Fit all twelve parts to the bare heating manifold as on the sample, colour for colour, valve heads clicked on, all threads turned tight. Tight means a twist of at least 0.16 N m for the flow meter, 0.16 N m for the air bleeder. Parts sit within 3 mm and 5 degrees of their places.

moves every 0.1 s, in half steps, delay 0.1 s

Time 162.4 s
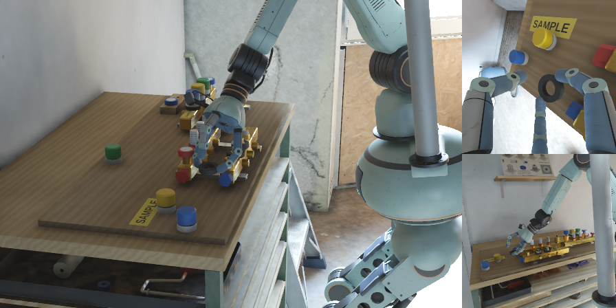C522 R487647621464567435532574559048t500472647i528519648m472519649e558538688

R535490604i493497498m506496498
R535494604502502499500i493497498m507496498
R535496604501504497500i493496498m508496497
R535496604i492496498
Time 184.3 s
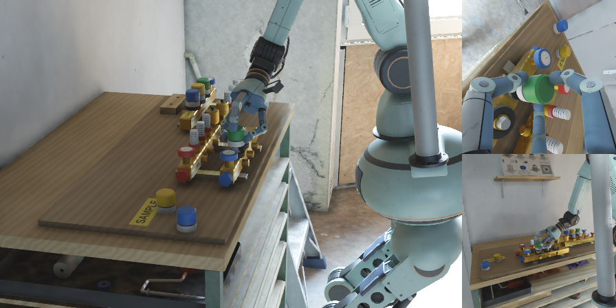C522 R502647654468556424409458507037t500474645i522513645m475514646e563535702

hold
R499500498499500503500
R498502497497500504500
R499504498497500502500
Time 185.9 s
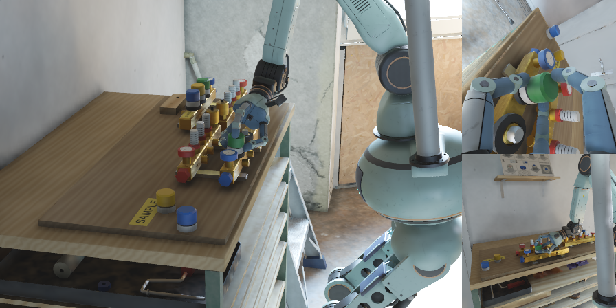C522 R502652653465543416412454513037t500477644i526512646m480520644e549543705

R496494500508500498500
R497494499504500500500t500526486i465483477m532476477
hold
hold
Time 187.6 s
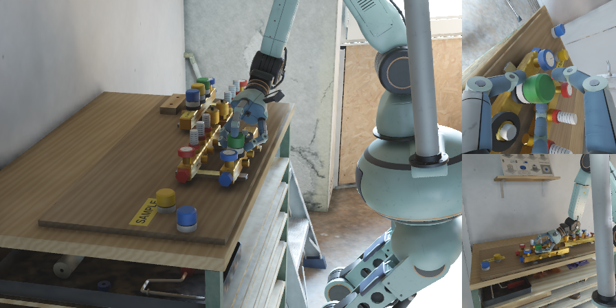C522 R502650653469548418411455508045t500471645i528513646m475519645e554540704

R504444511t500495501i503503500m496500501
R500430504502500499500i502504500m495499501
R478442473502504499500t500497501
R455468440503506498500
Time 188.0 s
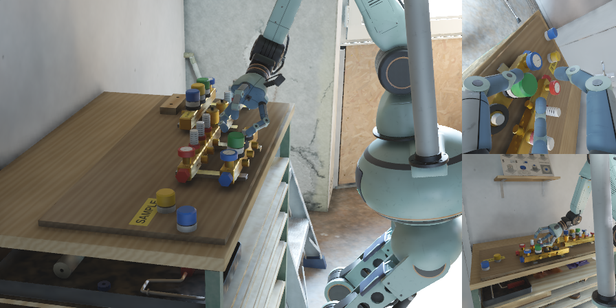C522 R502639655469548418411455507052t500466646i531516646m472519646e565534704

R441490423503508498500t500499500m498500500
R439504420502508499500
R439512420502508499500
R440518421503508498500
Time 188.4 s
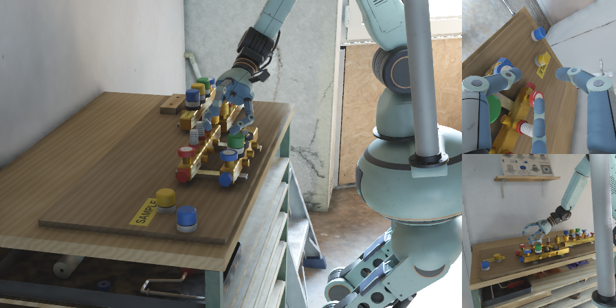C522 R491635640465551421411456511055t500465646i531517646m469518646e564534699

R442524420503508498500
R443528422503508498500
R445536426502508499500
R447542429503508501500
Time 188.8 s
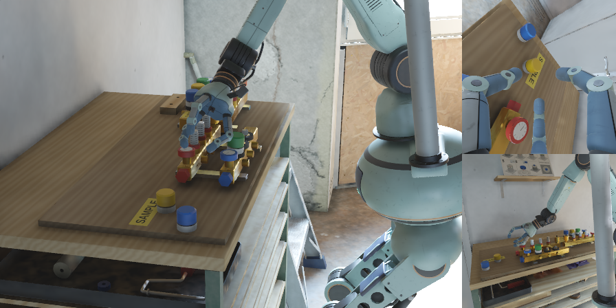C522 R478640623462553424411458515055t500465646i531517646m469519646e554540691

R455552440504510500500
R467556454503510498500
R481550474503508498500
R491538489503508498500
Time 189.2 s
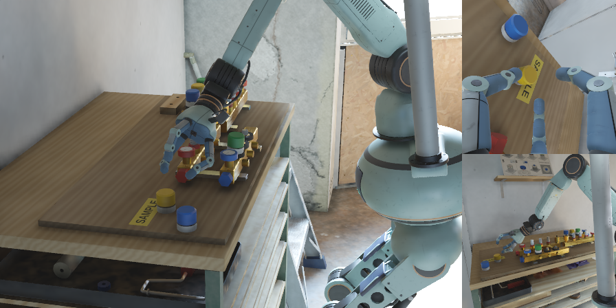C522 R469650610458556428411458519055t500465646i531517646m469519646e544549681

R498522497
hold
hold
hold
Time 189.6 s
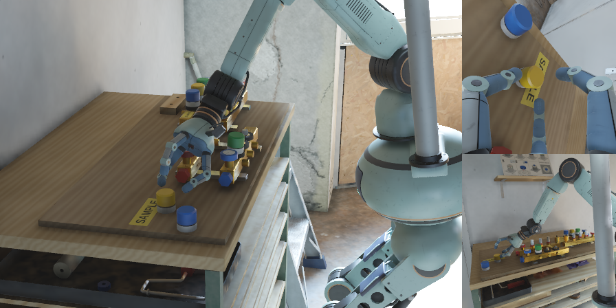C522 R467655608456557430412459522055t500465646i531517646m469519646e542552679

R495516491
R488532484498500501500
R487536480
R488530482
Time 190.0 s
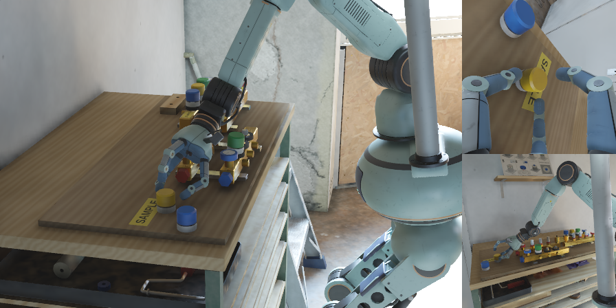C522 R466660606456556430412459522055t500465646i531517646m469519646e539555677

R492520486
R495514491
hold
hold
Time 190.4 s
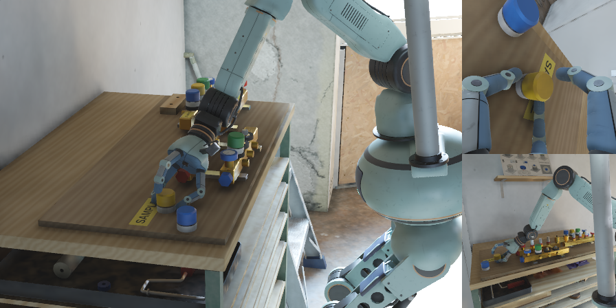C522 R464664603456556430412459522055t500465646i531517646m469519646e536559675

hold
Rt500511500i490495500m509494500
hold
Rt500511500i490495500m510494500
Rt500504499i495497498m506496498
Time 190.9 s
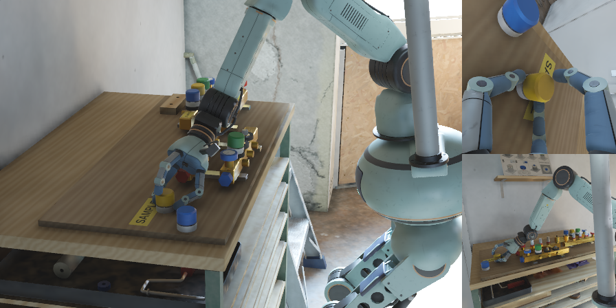C522 R464664603456556430412459522041t500472647i524514647m474515647e536559675

Rt500515492i480488489m521488489
Rt500526485i468481478m533480477
R500490500t500530483i465480475m536479474
R502470503500498500500t500529485m535479476
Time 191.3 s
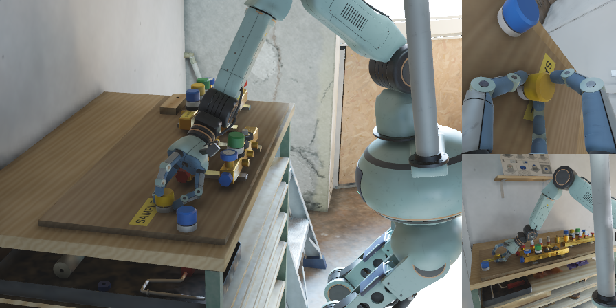C522 R464664603456556430412459522037t500474645i523513646m476514646e536559675

R511450515t500528485m534478476
R522434536500496500500
R533430555500494500500i465482476
R542434571500494500500
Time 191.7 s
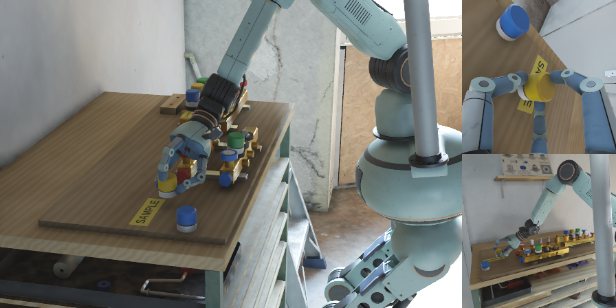C522 R467654607457556429411458521037t500474645i523512645m477515646e541552679

R548444578
R553450583502496499500
R553458583502494499500
R552462585500494500500
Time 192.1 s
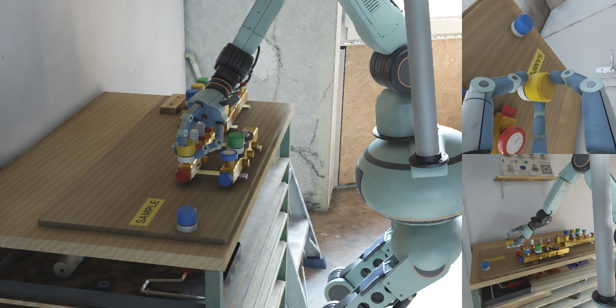C522 R477641623459556428411458518037t500474645i523513645m477515646e554540690

R553464587499494498500m533477476
R555462586499494498500
R555468586502494499500
R554476589502494499500
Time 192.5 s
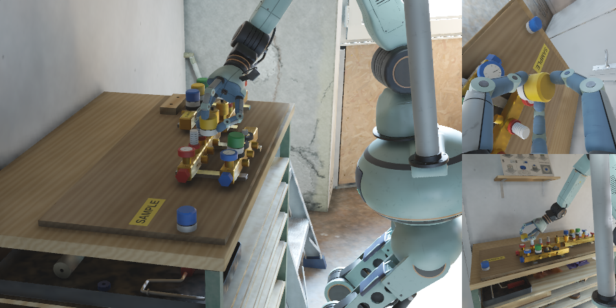C522 R488633642462556426410458514037t500474645i522513645m476514646e568532699

R554492589500494500500
R553514587499494498500
R544540571499494498500
R530566550
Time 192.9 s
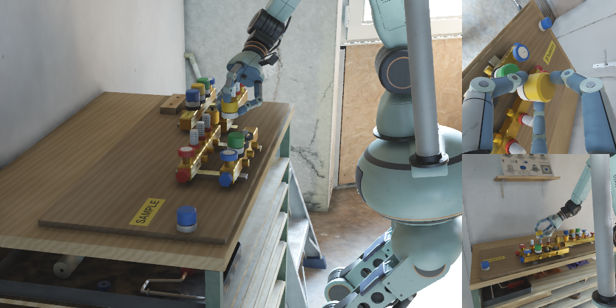C522 R500631661465556425410458510037t500474645i522513645m476514646e577529703

R516570528502496499500
R507556512502494499500
R502534503
R501514502
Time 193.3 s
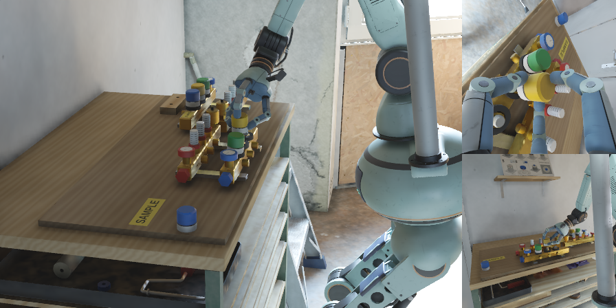C522 R504644668468556424409458507037t500474645i522513645m476514646e566534707

hold
hold
R500500500
R500504500497500502500
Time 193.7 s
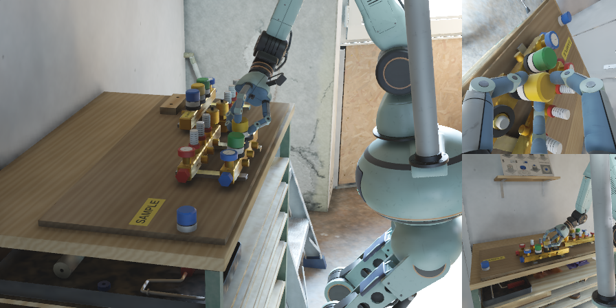C522 R504646668469557424409458507037t500474645i522513645m476514646e564534707

R501508502491500508500
R501514502487500510500
R501522502488500507500
R501526502489500504500
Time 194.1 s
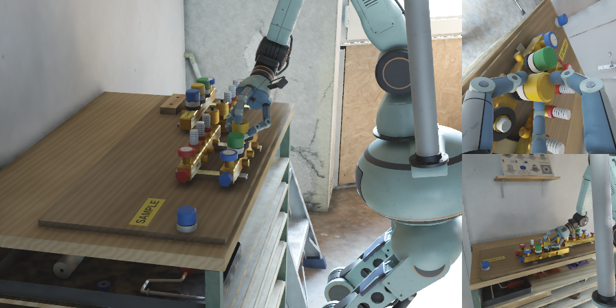C522 R504648669466551421411455509037t500474645i522513645m476514646e560537709

R501526502487500505500i466481476m533476476
R499526498485500506500
R497528499485500506500i465480476m533478477
R497524499489500504500
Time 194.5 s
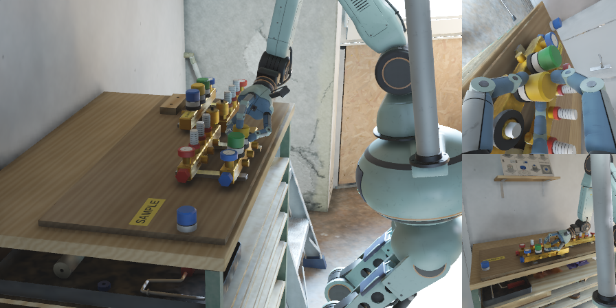C522 R505651669464541416413452514036t500476644i524513646m478516645e551543714

hold
R494514497504500500500t500524488i462478473
R494502497511500496500
R494496497514500497500
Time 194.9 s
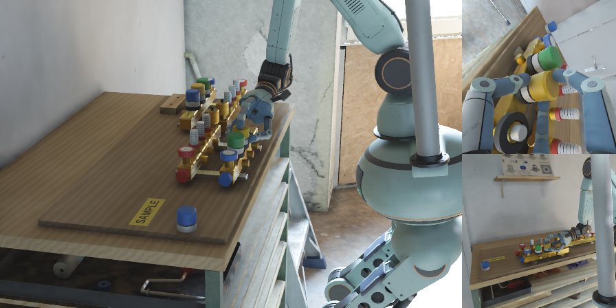C522 R505652669464536414414452516037t500478643i526515647m481520644e548546715

R494494497512500498500
R496494497i464480475
hold
Rt500527485i465482476m533479477
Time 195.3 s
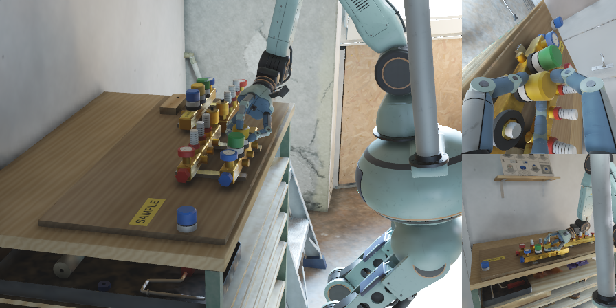C522 R505651669465544417412453513036t500475645i524512646m479516645e553542712

hold
hold
R500500500500500500500
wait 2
Ri466481476
Rt500517493i478487489m522486489
R497498499500498500500t500503499i496498499m504497499
Rt500498500i501501500m499501500
R496498497501496502500t500497500i503502500m497502500
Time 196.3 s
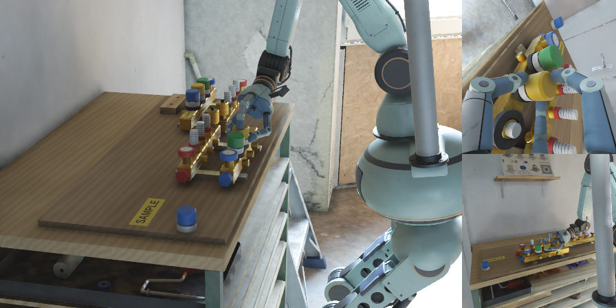C522 R505651669465544417412454512038t500474645i525513647m478517645e553542713

Rt500497500i503502500m497502500
R499500498500496500500
R501494502m499501500
R502478508
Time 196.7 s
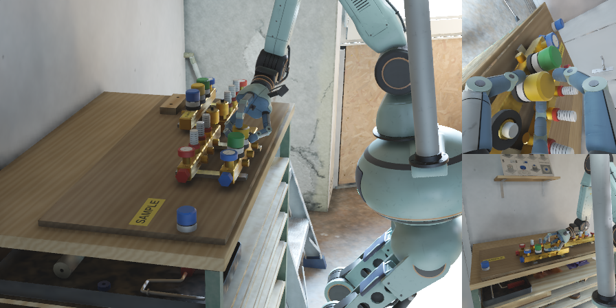C522 R505651669467544416412453509046t500470645i528514647m475519646e553542712

R507456512t500497501i503503500m497500501
R507432512t500495501m496500501
R501426493502500499500m495499501
R485448453503500498500
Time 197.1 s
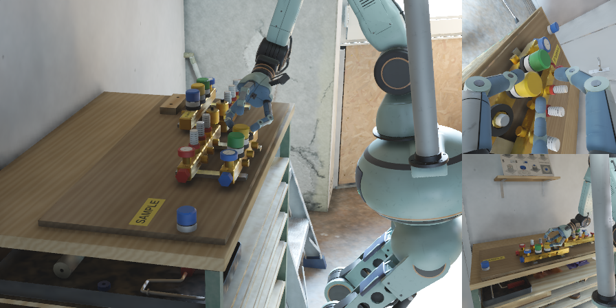C522 R505642671468544416412453509051t500467646i530517647m473519646e562536711

R473476419503500498500
R468502406503500498500
R467516404
R466522402502502499500
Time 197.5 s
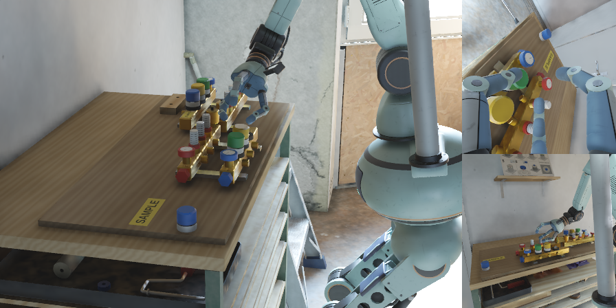C522 R501635656468547418411454508055t500465646i531518647m470518647e568533704

R468524401503502498500
R468524401503502498500
R469524403503502498500
R469524403503502498500
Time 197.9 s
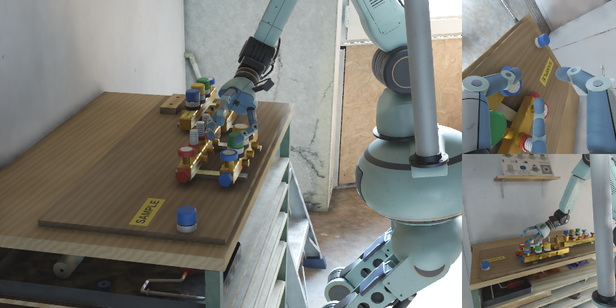C522 R493640632468550419411456508055t500465646i531518647m470518647e558537695

R466524402503502498500
R466524402504500500500
R469524403504500500500
R469524403503502498500
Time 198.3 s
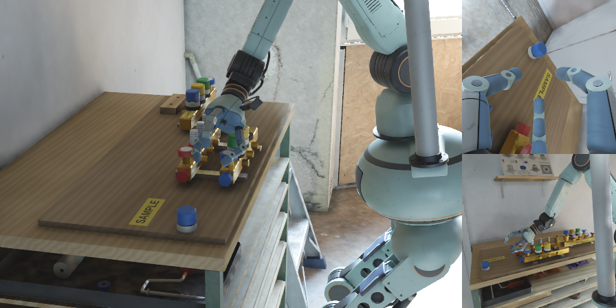C522 R487644614469552421410456507055t500465646i531518647m469518647e552542687

R469526407503502498500
R471532415503502498500
R476534433503502498500
R486536458504502500500
